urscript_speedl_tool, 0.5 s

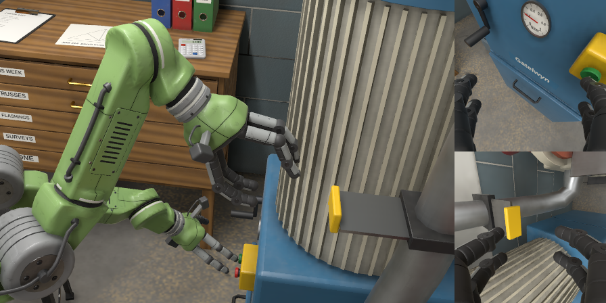R 88 463 632, 73 68 -8, -68 73 7, 62, tips 18 -39 147, 18 38 147, -18 39 146, -18 -39 147. L 22 945 1000, 62 70 35, 50 -1 -87, 126, tips 17 70 147, 18 -74 147, -18 -74 147, -18 74 147. Camera 1718, 3 55 83, 100 -6 0

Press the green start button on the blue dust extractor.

speedl(in_tool([0.001, -0.002, 0.004, 0.00, 0.00, 0.00]), a=5) # right
rq_move(128) # right
set_thumb([0.000, 0.000, 0.000]) # right
set_index([0.000, 0.000, 0.000]) # right
set_middle([0.000, 0.000, 0.000]) # right
set_ring([0.000, 0.000, 0.000]) # right
speedl(in_tool([-0.032, -0.032, -0.053, 0.00, 0.00, 0.00]), a=5) # left
rq_move(0) # left
set_thumb([0.003, 0.006, -0.002]) # left
set_index([0.000, 0.000, 0.000]) # left
set_middle([0.000, 0.000, 0.000]) # left
set_ring([0.000, 0.000, 0.000]) # left
